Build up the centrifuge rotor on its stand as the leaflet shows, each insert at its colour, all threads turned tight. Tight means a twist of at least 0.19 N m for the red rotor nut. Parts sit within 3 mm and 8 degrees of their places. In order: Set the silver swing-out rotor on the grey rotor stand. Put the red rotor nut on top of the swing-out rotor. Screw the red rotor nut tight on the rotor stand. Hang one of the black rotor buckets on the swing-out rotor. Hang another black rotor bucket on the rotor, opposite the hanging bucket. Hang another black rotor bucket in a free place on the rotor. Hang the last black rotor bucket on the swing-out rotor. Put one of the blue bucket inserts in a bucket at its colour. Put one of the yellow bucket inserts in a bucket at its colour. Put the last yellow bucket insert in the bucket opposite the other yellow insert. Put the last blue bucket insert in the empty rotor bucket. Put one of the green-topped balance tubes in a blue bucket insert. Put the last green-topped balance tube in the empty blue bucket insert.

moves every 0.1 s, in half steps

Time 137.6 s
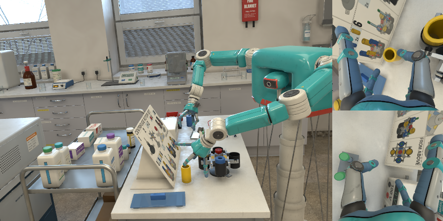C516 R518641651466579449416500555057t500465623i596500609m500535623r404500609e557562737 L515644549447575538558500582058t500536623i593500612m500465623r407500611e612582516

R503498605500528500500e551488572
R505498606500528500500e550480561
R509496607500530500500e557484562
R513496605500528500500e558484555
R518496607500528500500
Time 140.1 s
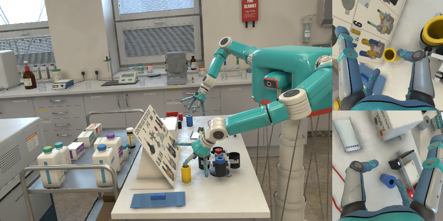C516 R530640723442579481469500595057t500465623i596500609m500535623r404500608e599547769 L515644549447575538558500582058t500536623i593500612m500465623r407500611e612582516

R507498519500506500500e516500506
R507496519
R507496519501504501500
R507496519501506501500
R507500531500508500500
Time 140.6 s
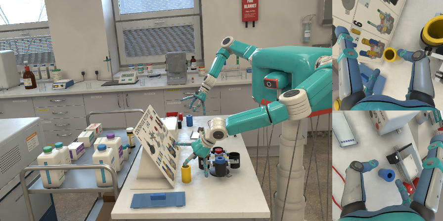C516 R532640728441579484474500596057t500465623i596500609m500535623r404500608e603547770 L515644548447575538558500582058t500536623i593500612m500465623r407500611e612582516

R510506549500514500500e545528521
R507510549500514500500e541532520
R502514531500508500500e518524510
R497516513500504500500e506524505
R496512502
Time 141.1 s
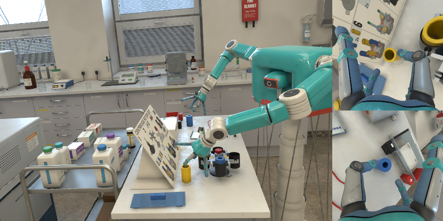C516 R532643738440579489483500598057t500465623i596500609m500535623r404500608e610554774 L515644549447575538558500582058t500536623i593500612m500465623r407500611e612582516

R499506499
hold
R501498501
hold
hold
hold
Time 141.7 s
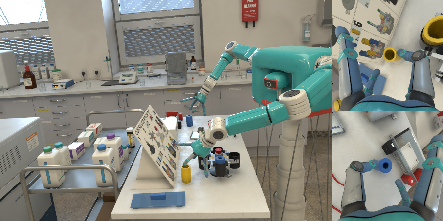C516 R532645738440579490483500599057t500465623i596500609m500535623r404500608e610555774 L515644548447575538558500582058t500536623i593500612m500465623r407500611e612582516

L499504504
L495512506
L491522510
L488528513
L485530514499500501500
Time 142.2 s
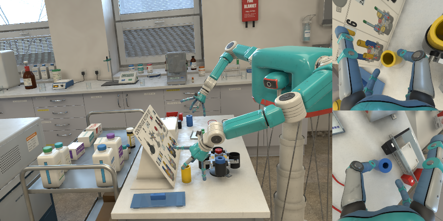C516 R532645738440579490483500599057t500465623i596500609m500535623r404500608e610555774 L513649551447575538558499582058t500536623i593500612m500465623r407500611e610586521

L487528512t500496500m500505500
L491522508t500495500
L496512504t500495500m500505500
L497504503t500495500m500505500
Lt500495500m500505500
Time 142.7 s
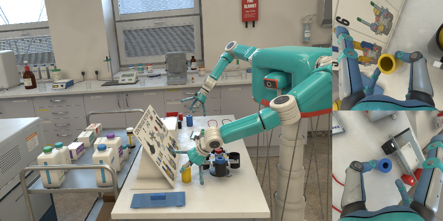C516 R532645738440579490483500599057t500465623i596500609m500535623r404500608e610555774 L510655553446575538558500582045t500529623i593500612m500471623r406500611e607590527

Lt500495500m500505500
Lt500495500m500505500
Lt500495500m500506500
Lt500497499m500506498r498500498
Lt500491496i501500499m500515493r500500499
L503494500t500485493i499500501m500523489r502500502
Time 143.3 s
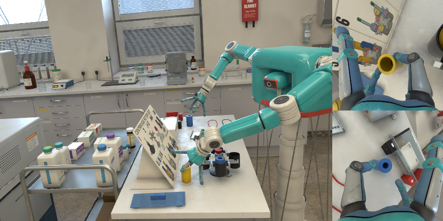C516 R532645738440579490483500599057t500465623i596500609m500535623r404500608e610555774 L510655553446575538558500582037t500525623i592500612m500475623r407500612e607590527

L503490500t500484493i496500503m500523489r504500503
L503484500t500483492i496500503m500523489r504500503
L507476498i496500503r504500503
L518462492t500484493i495500503r505500503
L532448485
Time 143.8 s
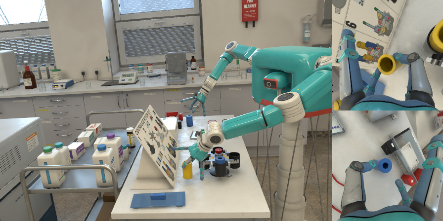C516 R532645738440579490483500599057t500465623i596500609m500535623r404500608e610555774 L513648551446575538558500582035t500524623i585500617m500476623r415500617e609586522

L548434479
L561424477i496500502r504500502
L567420476501500499500i495500503r505500503
L568420478e556432440
L576432484i496500502r504500502
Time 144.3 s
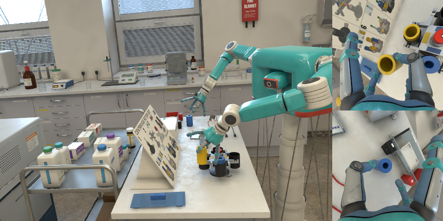C516 R532644737440579489483500598057t500465623i596500609m500535623r404500608e610555774 L530628544446575537557500582035t500524623i580500620m500476623r420500620e623569503

L581448497
L587470513
L589488529i498500501r502500501
L585500549
L579508562
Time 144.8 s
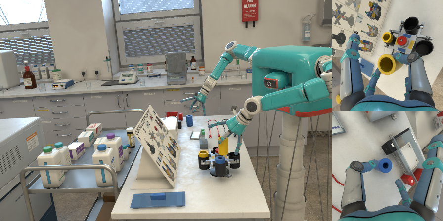C516 R532644738440579490483500599057t500465623i596500609m500535623r404500608e610555774 L553624551446575537558501582035t500524623i576500622m500476623r424500622e638559493

L569514567501500499500
L559518566
L544520553
L529520537
L515516519
